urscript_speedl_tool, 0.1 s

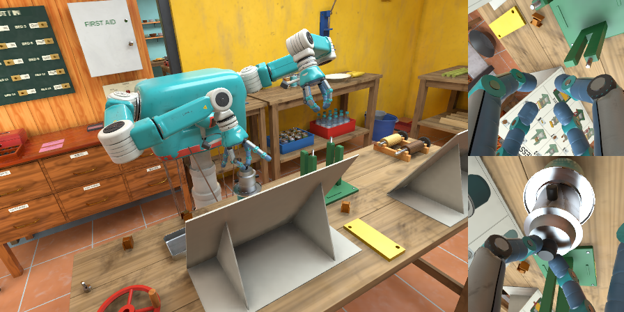R -6 388 741, 28 95 -15, 56 -4 83, 13, tips 0 -13 123, 91 0 113, 0 13 123, -92 0 112. L 254 256 839, 22 88 -41, -62 46 64, 27, tips 0 20 123, 21 0 123, 0 -20 123, -20 0 123. Base. Camera 1358, -5 43 90, 99 11 0

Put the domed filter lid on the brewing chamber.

speedl(in_tool([0.000, -0.008, 0.002, 0.00, 0.00, 0.00]), a=5) # right
rq_move(255) # right
set_thumb([0.000, 0.000, 0.000]) # right
set_index([-0.018, 0.000, 0.011]) # right
set_middle([0.000, 0.000, 0.000]) # right
set_ring([0.014, 0.000, 0.013]) # right
speedl(in_tool([0.000, 0.000, 0.000, 0.00, 0.00, 0.00]), a=5) # left
rq_move(201) # left
set_thumb([0.000, 0.000, 0.000]) # left
set_index([0.000, 0.000, 0.000]) # left
set_middle([0.000, 0.000, 0.000]) # left
set_ring([0.000, 0.000, 0.000]) # left
set_base([0.000, 0.000, 0.00])
